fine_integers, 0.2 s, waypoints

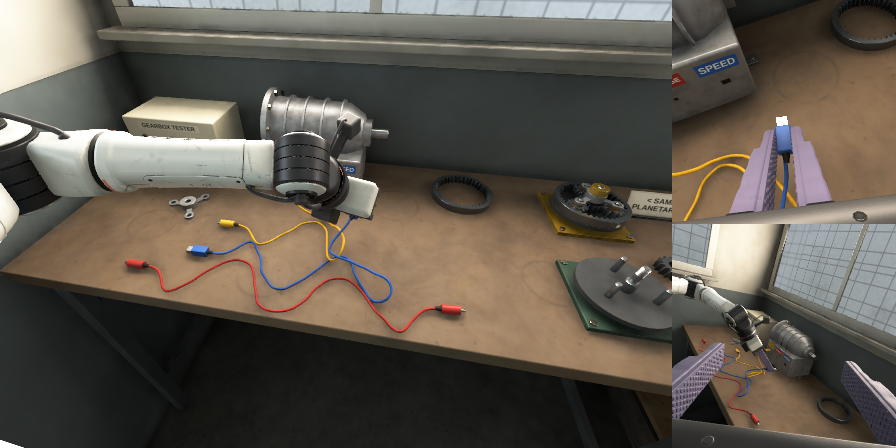R 316 -335 1205, 50 86 -7, 86 -49 14, 128. L 592 128 925, 67 -9 -74, -13 -99 0, 16. Base. Head 18 42. Camera 150 25 1296, 71 22 -67, 30 -95 0
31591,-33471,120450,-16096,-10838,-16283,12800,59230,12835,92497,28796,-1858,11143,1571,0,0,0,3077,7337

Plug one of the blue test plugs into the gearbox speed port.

31599,-33480,120501,-16108,-10825,-16300,12800,61346,15988,91921,29335,272,11355,1,4,-2,-1,3058,7334
